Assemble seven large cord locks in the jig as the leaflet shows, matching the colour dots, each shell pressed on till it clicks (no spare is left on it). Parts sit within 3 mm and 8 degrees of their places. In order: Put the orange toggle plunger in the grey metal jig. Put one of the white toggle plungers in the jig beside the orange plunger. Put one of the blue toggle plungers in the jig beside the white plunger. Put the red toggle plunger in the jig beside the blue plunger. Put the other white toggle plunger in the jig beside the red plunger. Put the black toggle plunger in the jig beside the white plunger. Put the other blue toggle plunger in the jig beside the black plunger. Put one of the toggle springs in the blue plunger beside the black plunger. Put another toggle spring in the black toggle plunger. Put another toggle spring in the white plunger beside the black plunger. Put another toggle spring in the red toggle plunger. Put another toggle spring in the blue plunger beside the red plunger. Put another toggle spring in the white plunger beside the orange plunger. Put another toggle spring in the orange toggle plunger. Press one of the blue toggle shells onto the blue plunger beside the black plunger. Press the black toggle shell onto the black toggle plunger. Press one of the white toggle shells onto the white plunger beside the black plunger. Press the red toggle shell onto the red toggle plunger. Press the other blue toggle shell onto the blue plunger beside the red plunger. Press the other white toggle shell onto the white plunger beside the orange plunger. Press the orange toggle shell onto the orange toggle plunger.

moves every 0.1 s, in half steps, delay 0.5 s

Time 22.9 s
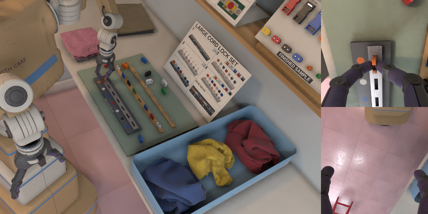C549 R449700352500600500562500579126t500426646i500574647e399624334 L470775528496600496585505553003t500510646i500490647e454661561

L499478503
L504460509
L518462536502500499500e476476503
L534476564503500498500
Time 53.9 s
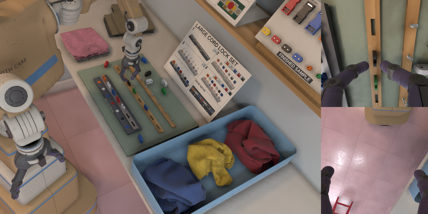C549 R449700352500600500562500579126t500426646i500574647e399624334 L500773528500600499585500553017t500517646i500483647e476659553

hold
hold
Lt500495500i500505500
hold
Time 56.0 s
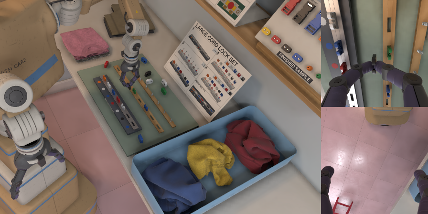C549 R449700352500600500562500579126t500426646i500574647e399624334 L501766506503600494585501553000t500507645i500492646e484662548

L502518458e530514457
L496522486
L497512499
L497502502
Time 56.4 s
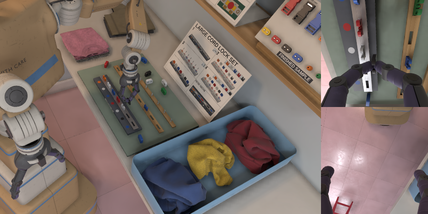C549 R449700352500600500562500579126t500426646i500574647e399624334 L502767483504599488585503553000t500507645i500492646e497667535

hold
hold
L498506501499500503500
L498514501498500504500
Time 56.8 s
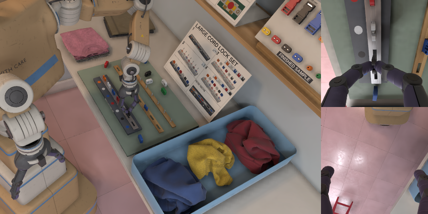C549 R449700352500600500562500579126t500426646i500574647e399624334 L503771475505599487585503553000t500507645i500492646e501669529

L497512502500502504500
L497502502505500504500
L499500498513500509500
L501502494519500511500
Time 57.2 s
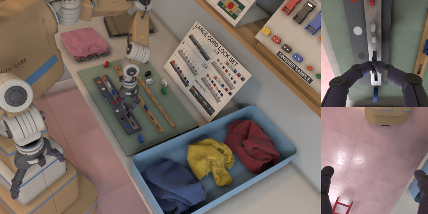C549 R449700352500600500562500579126t500426646i500574647e399624334 L503771476505599487585503553000t500507645i500492646e501669529

L501502494515500509500
L500502496508500505500
hold
L497498499502500499500
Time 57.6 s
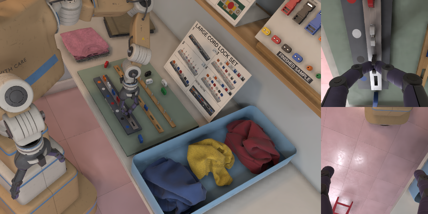C549 R449700352500600500562500579126t500426646i500574647e399624334 L503774476501599489585505553000t500507645i500492646e503670526

hold
hold
Lt500495498i500510496
Lt500498500i500503499
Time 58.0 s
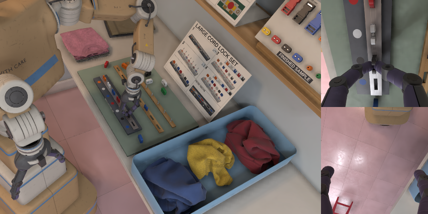C549 R449700352500600500562500579126t500426646i500574647e399624334 L503775475495600497584506553000t500507645i500492646e506672520

Lt500501500i500499500
Lt500503500i500497500
Lt500505500i500495500
Lt500508500i500493500
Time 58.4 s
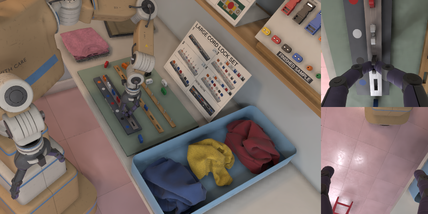C549 R449700352500600500562500579126t500426646i500574647e399624334 L503775475496600498584505553000t500507645i500492646e506672520

hold
hold
L498494501i500499500
L499478503
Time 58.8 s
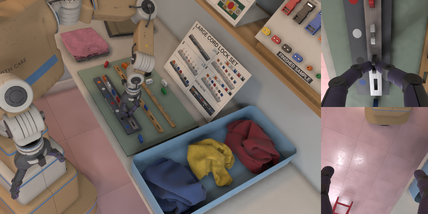C549 R449700352500600500562500579126t500426646i500574647e399624334 L503775475496600498584505553004t500510646i500490646e506672520

L504460507
L524462523
L546474542503500498500
L563488554504500495500
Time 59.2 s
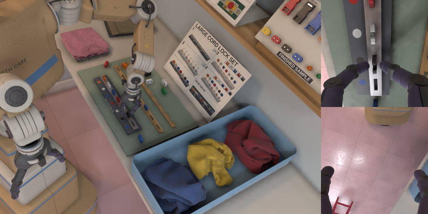C549 R449700352500600500562500579126t500426646i500574647e399624334 L503775475496600498584505553017t500517646i500483647e506672520

L567498557503500493500
L557508551
L544514538502500496500
L525518524
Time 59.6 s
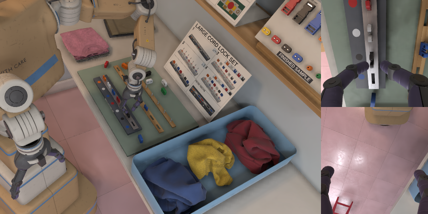C549 R449700352500600500562500579126t500426646i500574647e399624334 L507769479496600498584505553017t500517646i500483647e504668525

L508516509
L500508504
L499500498
L497498499
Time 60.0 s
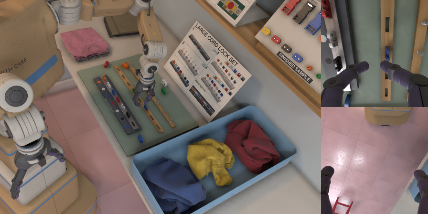C549 R449700352500600500562500579126t500426646i500574647e399624334 L520770490499600499585502553017t500517646i500483647e502667529

hold
hold
L497496499
L497504499
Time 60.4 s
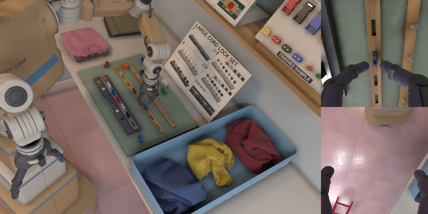C549 R449700352500600500562500579126t500426646i500574647e399624334 L523773492500600500585500553017t500517646i500483647e502668528

L497516499
L497524499
L497518499
L497510499
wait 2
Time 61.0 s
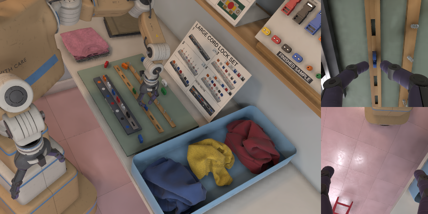C549 R449700352500600500562500579126t500426646i500574647e399624334 L523775492500600500585500553017t500517646i500483647e502669527

hold
Lt500496500i500505500
hold
Lt500496500i500505500
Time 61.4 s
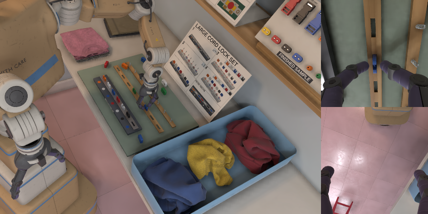C549 R449700352500600500562500579126t500426646i500574647e399624334 L523778492500600500585500553017t500517646i500483647e503671526

Lt500496500i500505500
Lt500496500i500505500
Lt500496500i500505500
Lt500496501i500505500
Lt500499499i500503498
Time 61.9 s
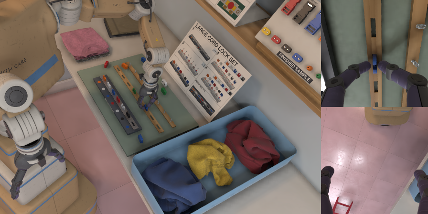C549 R449700352500600500562500579126t500426646i500574647e399624334 L523778492500600500585500553009t500513646i500488647e503671526

Lt500496498i500508496
Lt500493496i500513494
L497484499t500492496i500512494
L496458498499500498500t500491496i500512494
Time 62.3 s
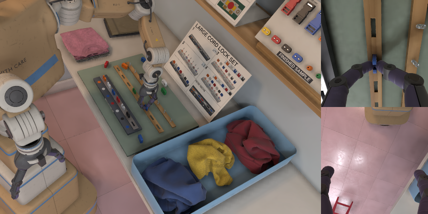C549 R449700352500600500562500579126t500426646i500574647e399624334 L523778492500600500585500553002t500510646i500491647e503671526

L486440478495500496500
L469442448491500497500i500512495
L458458423488500496500e508490490
L453478409485500495500e518496472
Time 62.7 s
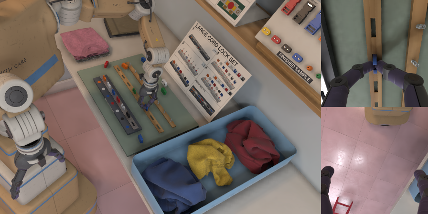C549 R449700352500600500562500579126t500426646i500574647e399624334 L523778492500600500585500553000t500509646i500493646e503670526

L453494409486500497500e521508463
L459508422491500497500e523518454
L470516446494500499500
L484522475
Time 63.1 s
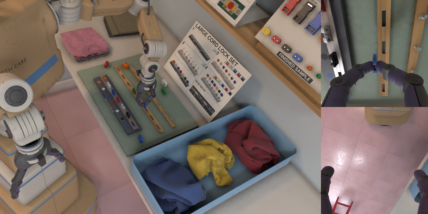C549 R449700352500600500562500579126t500426646i500574647e399624334 L518767482503600494585501553000t500509645i500493646e502667529

L494518494
L496508500
hold
hold
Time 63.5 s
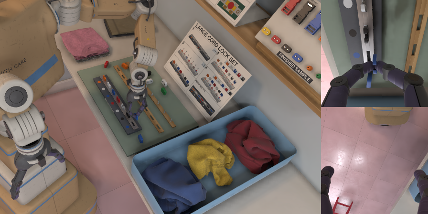C549 R449700352500600500562500579126t500426646i500574647e399624334 L510768466505599487585502553000t500509645i500493646e506669520

hold
L497504499
L496512498498500501500
L496512500
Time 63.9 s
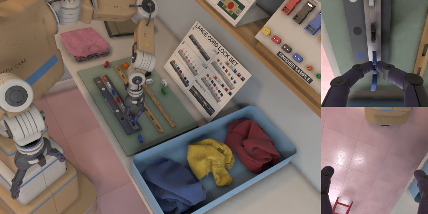C549 R449700352500600500562500579126t500426646i500574647e399624334 L510771465505599487585503553000t500509645i500493646e506671519

L495504503504500502500
L497502499513500509500
L500502493519500511500
L502502492515500509500
L500500496508500505500
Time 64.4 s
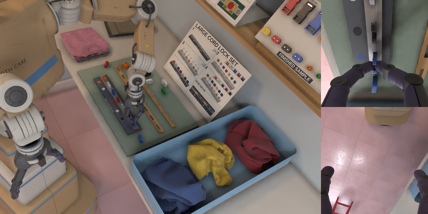C549 R449700352500600500562500579126t500426646i500574647e399624334 L509774465504599486585504553000t500509645i500493646e506672519

hold
L498498501
hold
hold
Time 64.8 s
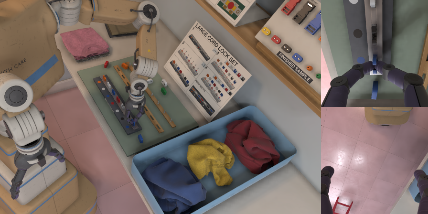C549 R449700352500600500562500579126t500426646i500574647e399624334 L510775465498600496584504553000t500509645i500493646e509673511

Lt500494498i500509496
Lt500498499i500503499
Lt500501500i500499500
Lt500503500i500497500
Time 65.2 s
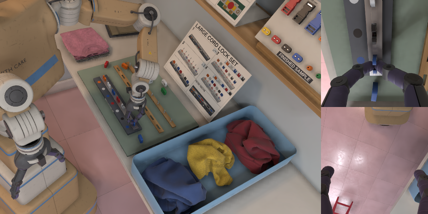C549 R449700353500600500562500579126t500426646i500574647e399624334 L510775465497600497584504553000t500509645i500493646e509673510

Lt500505500i500495500
Lt500508500i500491500
Lt500505500i500493500
hold
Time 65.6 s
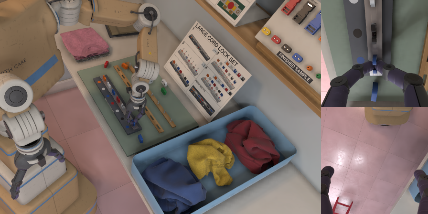C549 R449700352500600500562500579126t500426646i500574647e399624334 L510775465497600497584504553001t500510646i500492647e509673510

L497494499i500499500
L501476502
L510458508502498499500
L535460525502490499500
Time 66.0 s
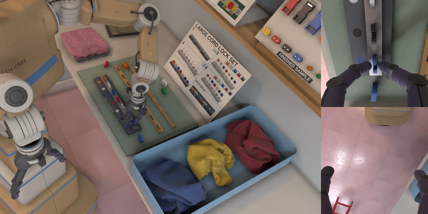C549 R449700352500600500562500579126t500426646i500574647e399624334 L510775464497600497584504553016t500517646i500485647e509673510

L561474544502480499500
L580488558502472499500
L587494561503470498500
L587498561503468498500e502494499
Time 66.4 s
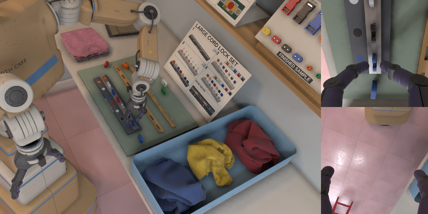C549 R449700352500600500562500579126t500426646i500574647e399624334 L511771465498600497584504554017t500517646i500484647e509671512

L584500558503468498500
L574506552502474496500
L555514541502484496500
L533518526502490496500
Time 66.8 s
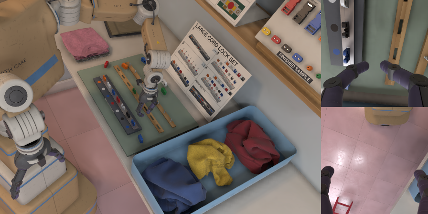C549 R449700353500600500562500579126t500426646i500574647e399624334 L526768476498600498573503568017t500517646i500484647e507668517

L515518512
L502510503
hold
hold
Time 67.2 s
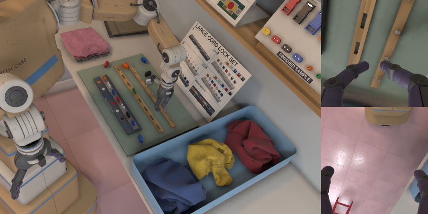C549 R449700352500600500562500579126t500426646i500574647e399624334 L542770487499600499560501580017t500517646i500484647e508669516

hold
hold
L497506499
L497514499
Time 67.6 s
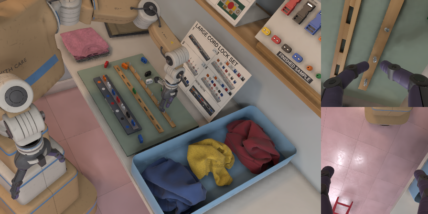C549 R449700352500600500562500579126t500426646i500574647e399624334 L545773488500600500558500581017t500517646i500484647e508670514

L497518499
L497514499500500500500
L497510499
L497504499
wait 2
